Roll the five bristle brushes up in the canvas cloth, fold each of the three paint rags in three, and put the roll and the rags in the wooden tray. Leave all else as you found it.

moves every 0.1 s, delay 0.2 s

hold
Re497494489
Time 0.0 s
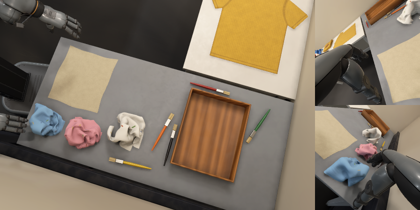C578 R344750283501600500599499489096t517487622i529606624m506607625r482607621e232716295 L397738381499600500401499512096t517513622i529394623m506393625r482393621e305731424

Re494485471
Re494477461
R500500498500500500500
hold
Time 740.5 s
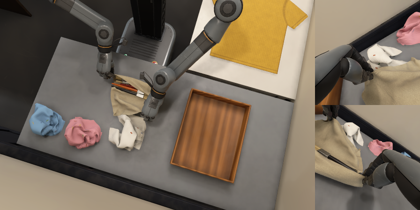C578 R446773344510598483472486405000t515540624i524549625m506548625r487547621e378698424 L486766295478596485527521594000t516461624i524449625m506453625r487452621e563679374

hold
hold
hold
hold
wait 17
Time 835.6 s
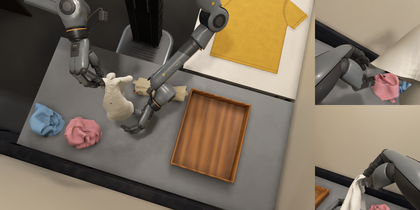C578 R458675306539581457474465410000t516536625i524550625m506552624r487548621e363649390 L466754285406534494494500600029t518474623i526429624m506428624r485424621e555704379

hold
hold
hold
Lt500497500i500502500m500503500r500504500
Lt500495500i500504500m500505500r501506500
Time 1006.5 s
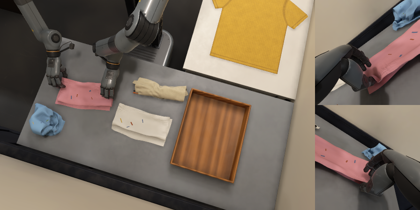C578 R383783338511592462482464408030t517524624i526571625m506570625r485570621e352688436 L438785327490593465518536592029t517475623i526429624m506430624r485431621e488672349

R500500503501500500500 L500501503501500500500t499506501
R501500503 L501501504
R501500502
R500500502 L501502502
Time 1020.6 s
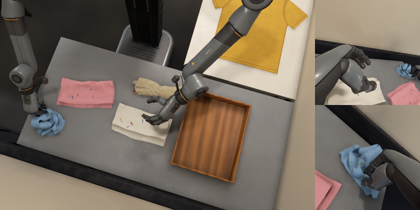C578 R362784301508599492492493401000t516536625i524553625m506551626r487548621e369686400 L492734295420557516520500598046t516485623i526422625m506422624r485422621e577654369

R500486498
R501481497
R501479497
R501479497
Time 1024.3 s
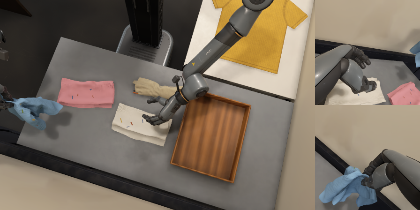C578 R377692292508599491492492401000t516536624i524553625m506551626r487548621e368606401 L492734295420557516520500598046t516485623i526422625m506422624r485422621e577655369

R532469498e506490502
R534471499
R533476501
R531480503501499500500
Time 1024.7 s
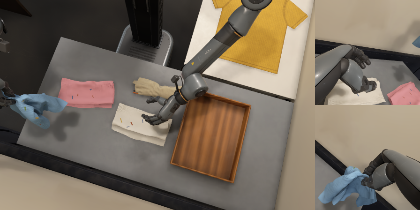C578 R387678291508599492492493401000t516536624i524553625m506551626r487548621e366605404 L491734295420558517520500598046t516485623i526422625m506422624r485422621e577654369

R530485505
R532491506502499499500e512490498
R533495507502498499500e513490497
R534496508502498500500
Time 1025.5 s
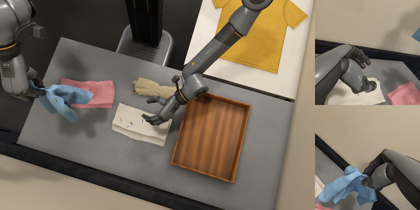C578 R416666296508600496495496400000t516536624i524553625m506551626r487548621e376596402 L492734295420557516520500598046t516485623i526422625m506422624r485422621e577654369

R527497507501499500500e513493497
R522498506502499500500e512494497
R515498504
R509499502
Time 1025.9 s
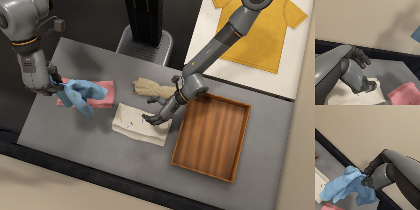C578 R430664299509600498496498400000t516536624i524553625m506551626r487548621e381594401 L492734295420558516520500598046t516485623i526422625m506422624r485422621e577654369

hold
hold
hold
hold
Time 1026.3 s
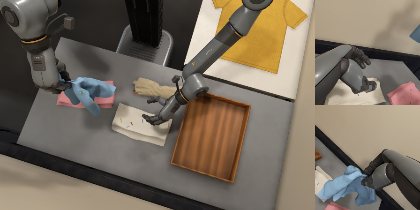C578 R436664301509600500497500400000t516536624i524553625m506551626r487548621e383593400 L492734295420557516520500598046t516485623i526422625m506422624r485422621e577654369

hold
hold
hold
hold
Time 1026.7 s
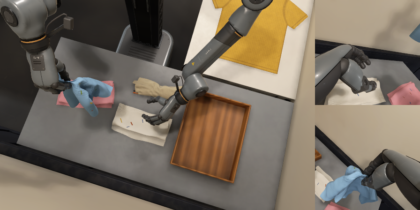C578 R435664301509600500497500400000t516536624i524553625m506551626r487548621e383593400 L492734295420557516520500598046t516485623i526422625m506422624r485422621e577654369

hold
hold
hold
hold
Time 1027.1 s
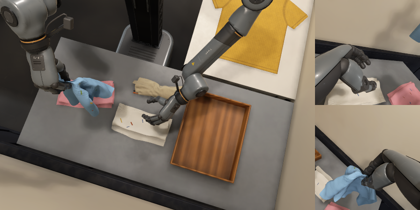C578 R435664301509600500497500400000t516536624i524553625m506551626r487548621e383593400 L492734295420557516520500598046t516485623i526422625m506422624r485422621e577654369

hold
hold
hold
hold
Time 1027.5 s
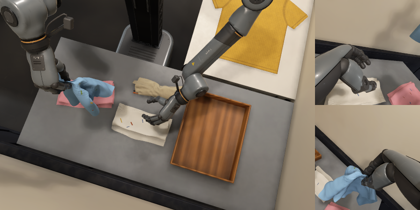C578 R435664301509600500497500400000t516536624i524553625m506551626r487548621e383593400 L492734295420557516520500598046t516485623i526422625m506422624r485422621e577654369

hold
hold
hold
hold
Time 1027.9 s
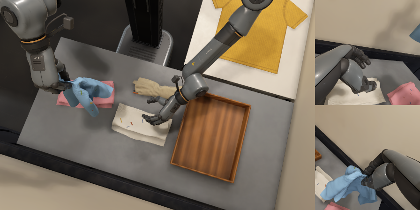C578 R435664301509600500497500400000t516536624i524553625m506551626r487548621e383593400 L492734295420557516520500598046t516485623i526422625m506422624r485422621e577654369

hold
hold
hold
hold
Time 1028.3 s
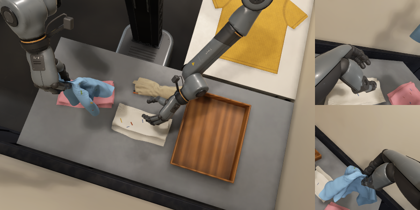C578 R435664301509600500497500400000t516536624i524553625m506551626r487548621e383593400 L492734295420557516520500598046t516485623i526422625m506422624r485422621e577654369

hold
hold
hold
hold
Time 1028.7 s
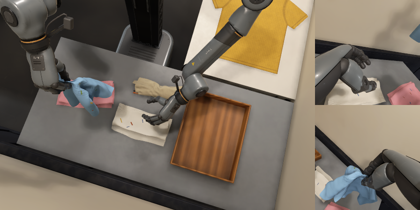C578 R435664301509600500497500400000t516536624i524553625m506551626r487548621e383593400 L492734295420557516520500598046t516485623i526422625m506422624r485422621e577654369

hold
hold
hold
hold
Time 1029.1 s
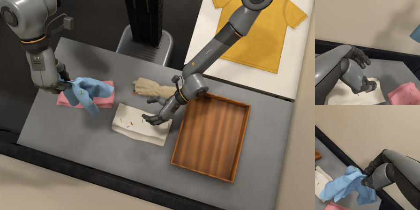C578 R435664301509600500497500400000t516536624i524553625m506551626r487548621e383593400 L492734295420557516520500598046t516485623i526422625m506422624r485422621e577654369

L498499500501501502500t501498500i500501500r500501500
L496497500502502505500t501494500i500503500m500501500
L494495499503505509500t500498500i500501500
L491494500505507511500t500501500
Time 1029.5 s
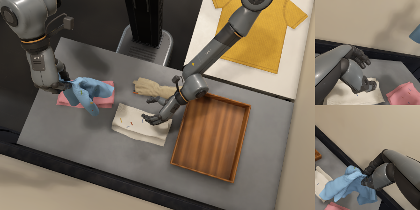C578 R435664301509600500497500400000t516536624i524553625m506551626r487548621e383593400 L491734295419555518521499598045t517484623i526422625m506422624r485422621e577654368

L490494500506507512500
L490494500505507513500
L490493501505508512500
L490493501506508512500
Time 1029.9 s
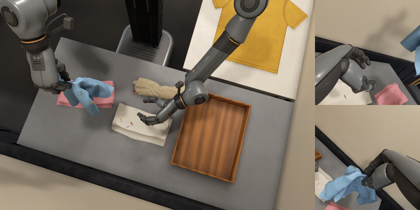C578 R435664301509600500497500400000t516536624i524553625m506551626r487548621e383593400 L487731295413540529531497595044t517483623i526423625m506422624r485423621e572655363

L490493501506507513500
L490494501505507513500
L489494500505507512500
L489493500505508512500e480513488
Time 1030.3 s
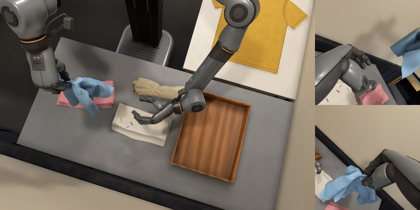C578 R435664301509600500497500400000t516536624i524553625m506551626r487548621e383593400 L483727296411520542542496591044t517483623i526423625m506423624r485423621e566661358

L489493501505507512500
L488493501505506512500
L486494504504505509500
L484494508503504506500
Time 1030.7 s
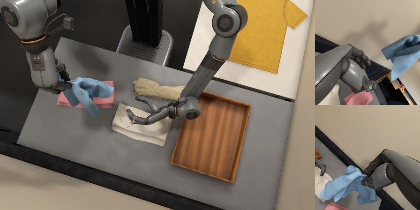C578 R435664301509600500497500400000t516536624i524553625m506551626r487548621e383593400 L478723296415500552552499585044t517483623i526423625m506423624r485423621e559667354

L482493511
L481493513
L485494511
L490497508
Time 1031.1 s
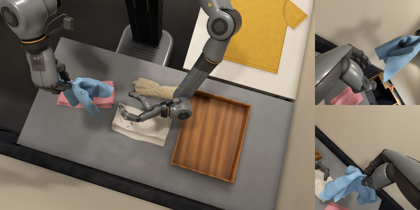C578 R435664301509600500497500400000t516536624i524553625m506551626r487548621e383593400 L471720300418491556557500582044t517483623i526423625m506423624r485423621e555670352

hold
L499500501
hold
hold
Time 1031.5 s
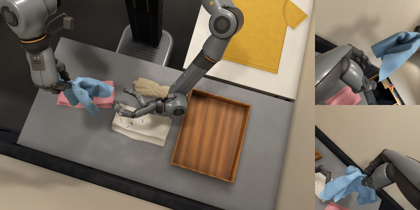C578 R435664301509600500497500400000t516536624i524553625m506551626r487548621e383593400 L467719303418492556556500583044t517483623i526423625m506423624r485423621e556668353

L500499500
hold
hold
hold
hold
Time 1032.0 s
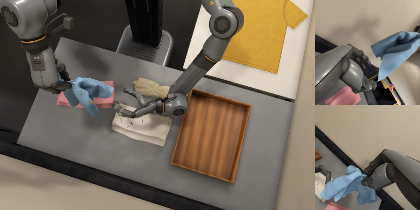C578 R435664301509600500497500400000t516536624i524553625m506551626r487548621e383593400 L467719303418492556556500583044t517483623i526423625m506423624r485423621e556668353

hold
hold
hold
hold
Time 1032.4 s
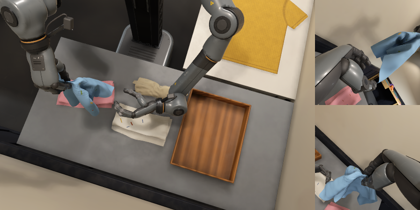C578 R435664301509600500497500400000t516536624i524553625m506551626r487548621e383593400 L467719303418492556556500583044t517483623i526423625m506423624r485423621e556668353

hold
hold
hold
hold
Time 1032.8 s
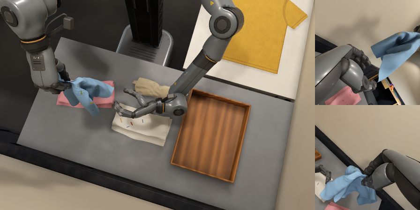C578 R435664301509600500497500400000t516536624i524553625m506551626r487548621e383593400 L467719303418492556556500583044t517483623i526423625m506423624r485423621e556668353

hold
hold
hold
hold
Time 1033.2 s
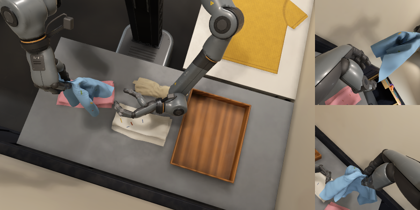C578 R435664301509600500497500400000t516536624i524553625m506551626r487548621e383593400 L467719303418492556556500583044t517483623i526423625m506423624r485423621e556668353

hold
hold
hold
hold
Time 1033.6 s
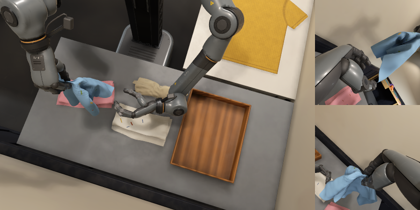C578 R435664301509600500497500400000t516536624i524553625m506551626r487548621e383593400 L467719303418492556556500583044t517483623i526423625m506423624r485423621e556668353

L496499503
L492499507
L488498511
L484498513
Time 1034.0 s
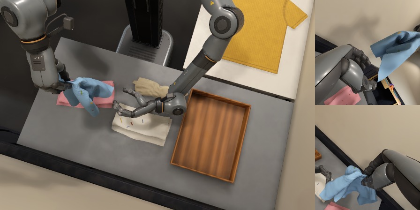C578 R435664301509600500497500400000t516536624i524553625m506551626r487548621e383593400 L466719304418491556557500582044t517483623i526423625m506423624r485423621e556668353

L483498514
L485498513
L489498509
L492499506
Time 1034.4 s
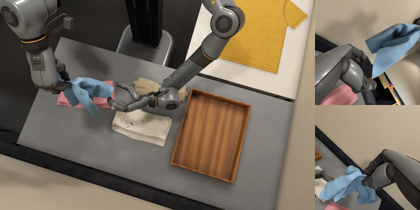C578 R435664301509600500497500400000t516536624i524553625m506551626r487548621e383593400 L459718309418491556556500583044t517483623i526423625m506423624r485423621e557668353

L496500504
hold
L500500500
hold
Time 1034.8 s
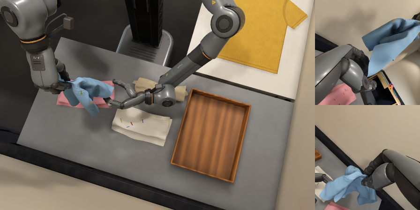C578 R435664301509600500497500400000t516536624i524553625m506551626r487548621e383593400 L456718311418492556556500583044t517483623i526423625m506423624r485423621e558668354

Lt500498500i500503500m500502500r500503500
Lt500495500i500505500m500505500r500505500
Li500505500r500505500
Lt500496500i500505500m500505500r500506500
Lt500497500i500505500m500505500r500506500
Lt500497500i500505500m500505500r501506500
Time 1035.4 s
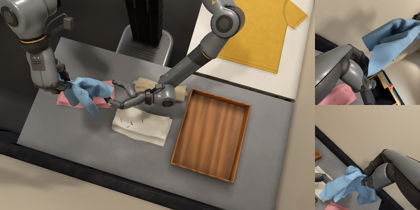C578 R435664301509600500497500400000t516536624i524553625m506551626r487548621e383593400 L456718311418492556556500583036t517480623i526427625m506427624r485427621e558668354

Lt500496500i500505500m500505500r501506500
Lt500496500i500505500m500505500r501506500
Lt500496500i500505500m500505500r501506500
Lt500496500i499505500m500505500r501506500
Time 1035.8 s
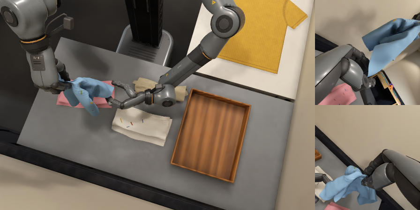C578 R435664301509600500497500400000t516536624i524553625m506551626r487548621e383593400 L456718311418492556556500583028t517477623i525433625m506432624r486434621e558668354

Lt500496500i499505500m500505500r501506500
Lt500496500i499506500m500505500r501506500
Lt500495500i499506500m500505500r501506499
Lt500495500i499506500m500505500
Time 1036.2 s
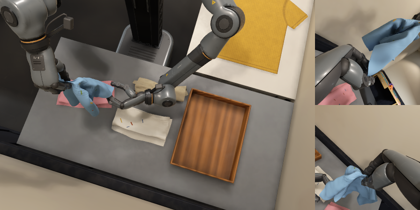C578 R435664301509600500497500400000t516536624i524553625m506551626r487548621e383593400 L456718311418492556556500583016t517472624i525439625m506439624r486442621e558668354

Lt500495500i499506500m500505500r500503500
Lt500495500m500505500
Lt500495500i499506499m500505500r500504500
Lt500495500m500505500r500504500
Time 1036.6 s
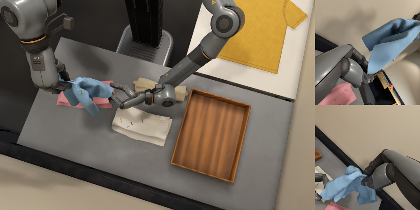C578 R435664301509600500497500400000t516536624i524553625m506551626r487548621e383593400 L456718311418492556556500583004t517466624i524446625m506445625r487448621e558668354

Lt500494500m500506500
Lt500491497i500506498m500503498
Lt502480493i499512495m500507496
Lt503470488i499517493m500510495
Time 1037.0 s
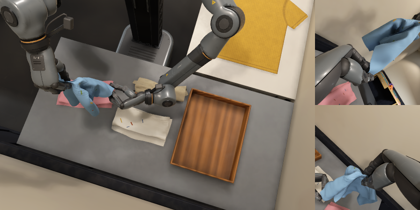C578 R435664301509600500497500400000t516536624i524553625m506551626r487548621e383593400 L456718311418492556556500583000t517465625i524449625m506449626r487452621e558668354

Lt504469487i499518492m500510495
Lm500510495
hold
hold
hold
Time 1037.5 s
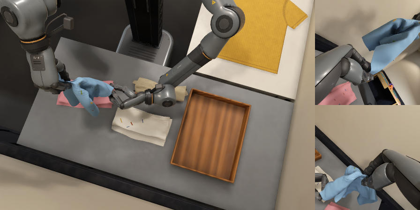C578 R435664301509600500497500400000t516536624i524553625m506551626r487548621e383593400 L456718311418492556556500583000t516464625i524450625m506450626r487452621e558668354

hold
hold
Lt505469487
hold
